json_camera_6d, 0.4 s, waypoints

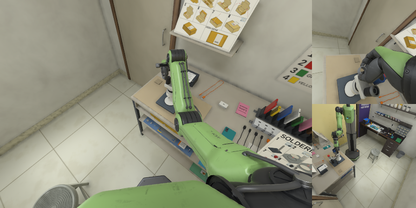R 53 -172 759, -3 57 82, -16 -81 56, 23, tips 15 26 124, 23 64 125, 6 65 125, -10 43 56. Base. Camera 822, 0 -58 -82
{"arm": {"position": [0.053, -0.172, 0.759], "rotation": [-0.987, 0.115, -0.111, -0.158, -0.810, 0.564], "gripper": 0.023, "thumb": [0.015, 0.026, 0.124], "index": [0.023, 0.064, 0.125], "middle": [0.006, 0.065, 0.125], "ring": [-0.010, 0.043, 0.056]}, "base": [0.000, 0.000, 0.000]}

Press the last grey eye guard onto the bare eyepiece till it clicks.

{"arm": {"position": [0.078, -0.182, 0.774], "rotation": [-0.990, 0.120, -0.068, -0.138, -0.816, 0.562], "gripper": 0.008, "thumb": [0.016, 0.053, 0.115], "index": [0.022, 0.050, 0.121], "middle": [0.005, 0.051, 0.120], "ring": [-0.010, 0.043, 0.056]}, "base": [0.000, 0.000, 0.000]}
